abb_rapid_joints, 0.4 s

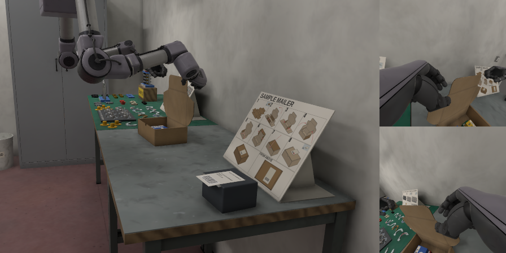R joints -5 21 112 74 -56 9, 457 -168 283, -3 85 -53, 99 11 12, 22, tips 15 28 124, 22 66 125, 5 66 125, -11 40 66, -27 37 60. L joints -5 23 112 77 -57 0, 453 170 289, -3 -81 -59, -95 20 -22, 24, tips 15 -27 124, 22 -66 126, 5 -66 126, -11 -40 66, -27 -37 59. Torso joints 678. Base. Camera -159 -1442 420, 43 87 -23, 90 -44 3
T_ROB_R: MoveAbsJ [-5.5,21.1,111.7,73.9,-56.1,9.0], vmax, fine, tool0;
T_ROB_R: g_MoveTo 22.4;
T_ROB_R: Set_thumb [15.2,28.3,123.7];
T_ROB_R: Set_index [22.1,65.7,125.0];
T_ROB_R: Set_middle [5.0,65.7,124.7];
T_ROB_R: Set_ring [-11.3,40.0,66.3];
T_ROB_R: Set_little [-27.0,37.5,59.7];
T_ROB_L: MoveAbsJ [-5.2,22.8,112.4,77.0,-56.6,0.4], vmax, fine, tool0;
T_ROB_L: g_MoveTo 23.6;
T_ROB_L: Set_thumb [14.9,-27.5,124.5];
T_ROB_L: Set_index [22.1,-66.0,125.8];
T_ROB_L: Set_middle [5.0,-66.0,125.8];
T_ROB_L: Set_ring [-11.3,-39.7,65.6];
T_ROB_L: Set_little [-27.0,-37.4,59.2];
Set_torso [677.9];
Set_base [0.0,0.0,0.0];

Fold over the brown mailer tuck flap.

T_ROB_R: MoveAbsJ [-2.3,12.4,107.3,68.1,-55.1,12.0], vmax, fine, tool0;
T_ROB_R: g_MoveTo 24.0;
T_ROB_R: Set_thumb [15.2,27.2,123.9];
T_ROB_R: Set_index [22.0,66.4,125.1];
T_ROB_R: Set_middle [5.0,66.2,124.9];
T_ROB_R: Set_ring [-11.3,40.0,66.7];
T_ROB_R: Set_little [-27.1,37.7,59.9];
T_ROB_L: MoveAbsJ [-3.0,13.3,107.9,68.0,-54.3,12.8], vmax, fine, tool0;
T_ROB_L: Set_thumb [14.6,-27.7,124.6];
T_ROB_L: Set_index [22.3,-66.0,125.8];
T_ROB_L: Set_middle [5.0,-65.7,125.8];
T_ROB_L: Set_ring [-11.3,-39.7,65.5];
T_ROB_L: Set_little [-27.2,-38.1,59.0];
Set_base [0.0,-0.2,0.0];
